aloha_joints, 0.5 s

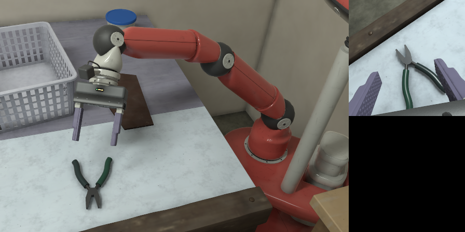R joints -37 42 34 36 12 76 129, 401 605 117, -24 68 -70, 94 33 0, 75. Torso joints 134. Camera 35 1073 699, 28 -71 -65, -90 -43 8
[-0.652, 0.740, 0.598, 0.631, 0.217, 1.322, 2.248, 0.68, 0.134]

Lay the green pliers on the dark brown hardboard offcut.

[-0.605, 0.689, 0.614, 0.798, 0.244, 1.220, 2.212, 0.33, 0.134]
